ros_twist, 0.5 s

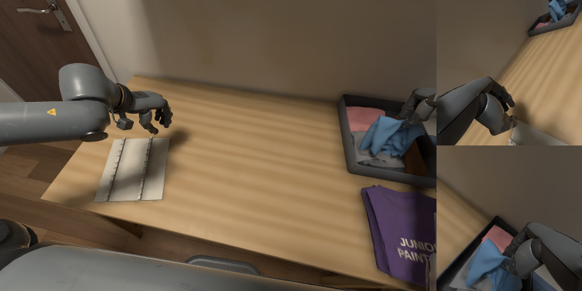R 575 -460 156, 0 -2 -100, 100 -9 0, 1, tips 15 32 124, 24 48 124, 6 50 126, -13 48 121. L 465 226 146, 1 0 -100, -86 50 -1, 18, tips 17 -30 123, 25 -63 124, 6 -64 124, -14 -64 121. Base. Head 8 55. Camera 121 10 580, 57 8 -82, 14 -99 0

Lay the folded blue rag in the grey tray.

right_twist: {linear: {x: 0.038, y: -0.005, z: -0.035}, angular: {x: 0.01, y: 0.06, z: 0.00}}
right_gripper: {position: 0.000}
right_thumb: {thumb_x: 0.000, thumb_y: 0.000, thumb_z: 0.000}
right_index: {index_x: 0.000, index_y: 0.000, index_z: 0.000}
right_middle: {middle_x: 0.000, middle_y: 0.000, middle_z: 0.000}
right_ring: {ring_x: 0.000, ring_y: 0.000, ring_z: 0.000}
left_twist: {linear: {x: 0.000, y: 0.000, z: 0.000}, angular: {x: 0.00, y: 0.00, z: 0.00}}
left_gripper: {position: 0.018}
left_thumb: {thumb_x: 0.000, thumb_y: 0.000, thumb_z: 0.000}
left_index: {index_x: 0.000, index_y: 0.000, index_z: 0.000}
left_middle: {middle_x: 0.000, middle_y: 0.000, middle_z: 0.000}
left_ring: {ring_x: 0.000, ring_y: 0.000, ring_z: 0.000}
cmd_vel: {linear: {x: 0.000, y: 0.000}, angular: {z: 0.000}}
head: {pan: 0.00, tilt: 0.00}
